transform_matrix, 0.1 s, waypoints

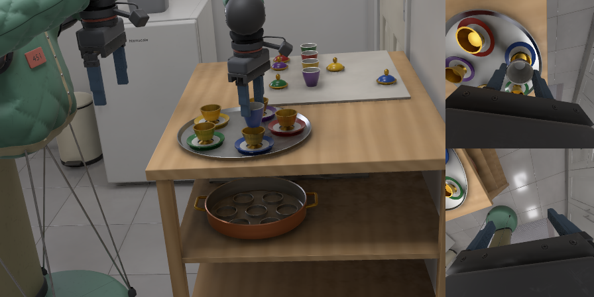R 513 -431 243, 0 0 -100, 0 -100 0, 110. L 731 -180 107, 0 0 -100, -34 -94 0, 53. Base. Camera 973 -1500 594, -21 89 -40, 98 19 -9
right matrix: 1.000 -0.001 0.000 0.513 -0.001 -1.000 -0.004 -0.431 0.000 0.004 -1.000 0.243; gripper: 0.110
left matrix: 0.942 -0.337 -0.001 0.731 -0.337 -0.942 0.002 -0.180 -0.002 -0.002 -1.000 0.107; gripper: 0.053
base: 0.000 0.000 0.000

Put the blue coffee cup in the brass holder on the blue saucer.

right matrix: 1.000 -0.001 0.001 0.513 -0.001 -1.000 -0.004 -0.432 0.001 0.004 -1.000 0.243
left matrix: 0.936 -0.352 -0.001 0.731 -0.352 -0.936 0.000 -0.181 -0.001 0.001 -1.000 0.095; gripper: 0.043
base: 0.000 0.000 0.001
